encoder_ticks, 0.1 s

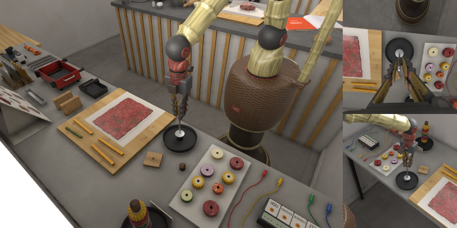R joints 0 8 41 76 0 55 -21, 626 4 181, 0 0 -100, -36 93 0, 17. Torso joints 258. Base. Camera 1024 493 759, -43 -59 -68, -78 62 -4
2045,2138,2519,2910,2050,2669,1811,17,258,0,0,2048

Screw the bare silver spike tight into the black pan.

2043,2137,2516,2914,2050,2670,1471,17,258,0,0,2048
